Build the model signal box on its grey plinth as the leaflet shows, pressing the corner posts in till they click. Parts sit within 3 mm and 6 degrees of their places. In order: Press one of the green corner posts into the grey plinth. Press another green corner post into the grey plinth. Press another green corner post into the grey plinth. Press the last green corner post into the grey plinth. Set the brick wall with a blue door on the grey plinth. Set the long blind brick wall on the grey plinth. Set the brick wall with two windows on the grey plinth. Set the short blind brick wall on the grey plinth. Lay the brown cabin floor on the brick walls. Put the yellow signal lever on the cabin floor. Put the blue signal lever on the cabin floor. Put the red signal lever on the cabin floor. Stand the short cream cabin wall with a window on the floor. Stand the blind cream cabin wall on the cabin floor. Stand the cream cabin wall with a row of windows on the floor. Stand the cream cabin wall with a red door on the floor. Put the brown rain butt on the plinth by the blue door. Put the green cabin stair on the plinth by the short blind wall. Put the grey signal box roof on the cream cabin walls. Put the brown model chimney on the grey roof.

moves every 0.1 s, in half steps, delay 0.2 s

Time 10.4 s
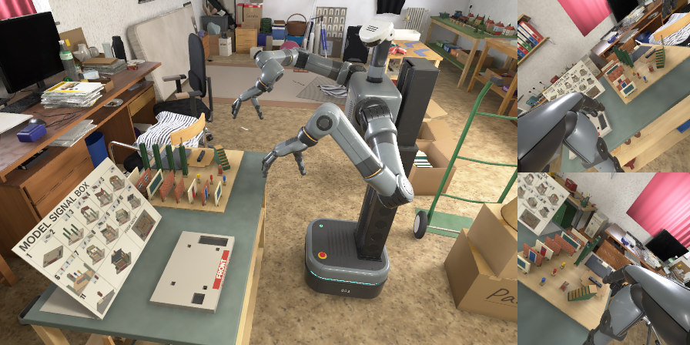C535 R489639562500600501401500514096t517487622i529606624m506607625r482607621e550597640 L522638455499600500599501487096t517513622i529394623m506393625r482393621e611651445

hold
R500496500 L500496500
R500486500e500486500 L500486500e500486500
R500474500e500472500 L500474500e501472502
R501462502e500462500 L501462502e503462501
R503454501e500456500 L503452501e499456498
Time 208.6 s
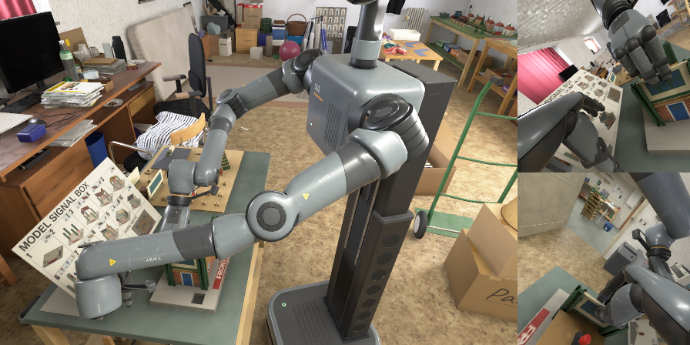C535 R450665392500600495483495402001t517537624i524553625m506554625r486543556e478602502 L417668372490596525535527410096t517513622i529394623m506393625r482393621e507599359

hold
Rt501504499i500497499m500498499
Rt500501500i500501500m500499500
Rt500499500m500501500
Rt500498500i500502500m500502500
Rt500498500i500502500m500503500
Rt500497500i500503500m500503500
Rt500495500i501508500m500506500r500499504
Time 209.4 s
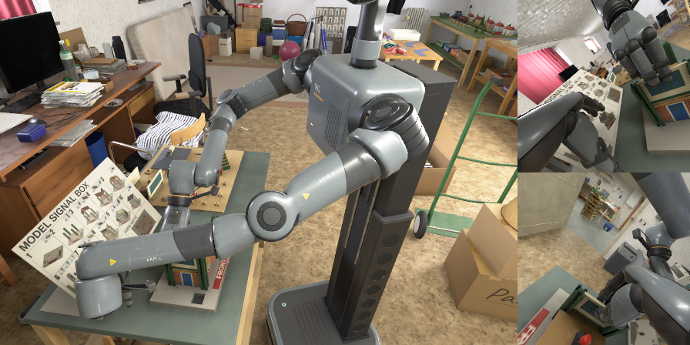C535 R450666392500600495483495402005t517534624i524555625m506556625r486543556e478602502 L417668372490596525535527410096t517513622i529394623m506393625r482393621e507599359

Rt500497500r500499505
Rr500499505
Ri500501500r500499505
Rr500499505
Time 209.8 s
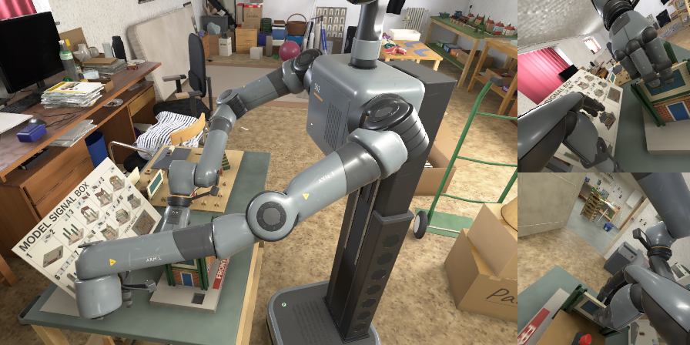C535 R450666392500600495483495402015t517530624i525563625m506562625r487542560e478602502 L417668372490596525535527410096t517513622i529394623m506393625r482393621e507599359

Rr500499504
hold
hold
R500474500t500498500i500502500m500503500
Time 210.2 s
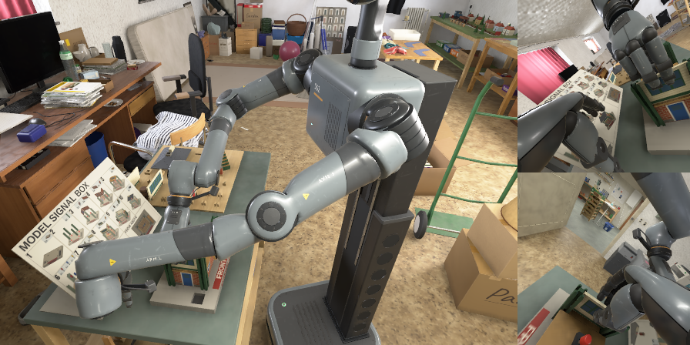C535 R450666392500600495483495402016t517530624i525563625m506562625r487540566e478602502 L417668372490596525535527410096t517513622i529394623m506393625r482393621e507599359

R499448503500502500500
R492434514500508500500
R483432528502514499500e492466531
R468440550502518499500
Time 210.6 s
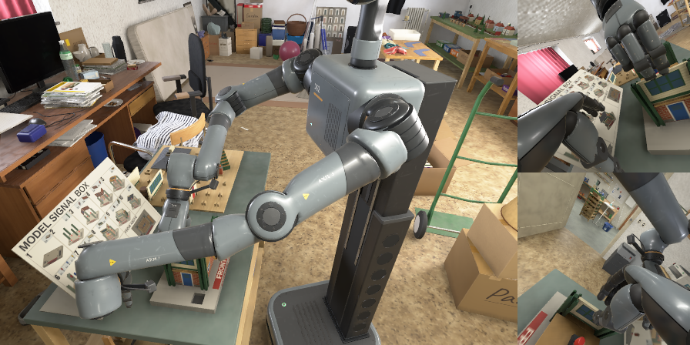C535 R449656393500600495481495402020t517528624i525564625m506565625r487540566e477599505 L417668371490596525535527410096t517513622i529394623m506393625r482393621e507599359

R452448571502524499500
R445462582502528499500t500500499
R444466585500528500500
R444472585502528499500
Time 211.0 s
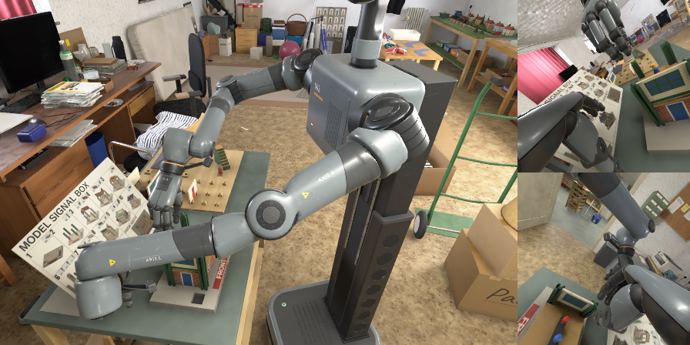C535 R439645407499600496464496407020t517528624i525565625m506565625r487540566e478592516 L417668372490596525535527410096t517513622i529394623m506393625r482393621e506598360

R442476585502530499500
R442480585502532499500e517474545
R442482585502532499500
R440482586502532499500
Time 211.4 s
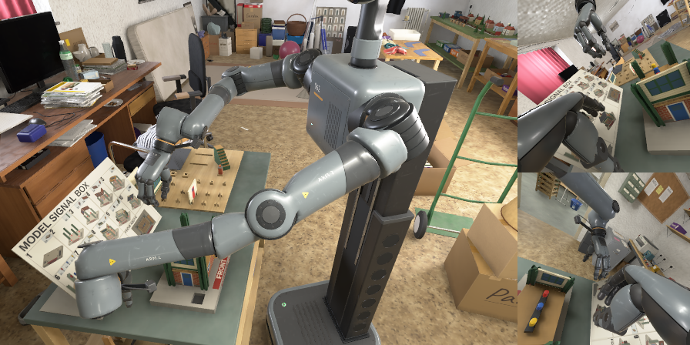C535 R427639426499600497443497418020t517528623i525565625m506565625r487540566e482587528 L417668372490596525535527410096t517513622i529394623m506393625r482393621e506598360

R441484588502534499500
R441486588502534499500
R441488588502534499500
R441488588500534500500
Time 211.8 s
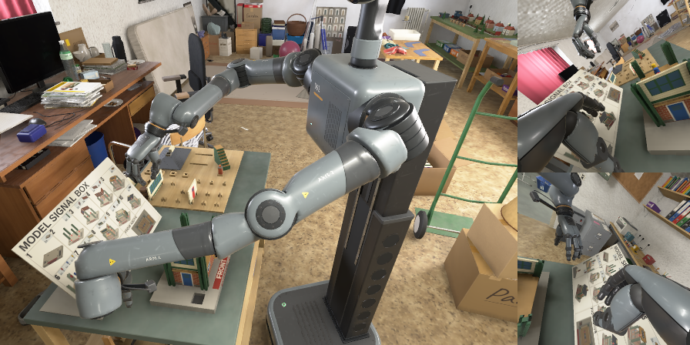C535 R413636446499600498424498435020t517528623i525565625m506565625r487540566e486583535 L417668372490596525535527410096t517513622i529394623m506393625r482393621e506598360

R443490587502534499500
R441490588502534499500e503484509
R440490586502532499500e503484508
R441492588502532499500e501490504
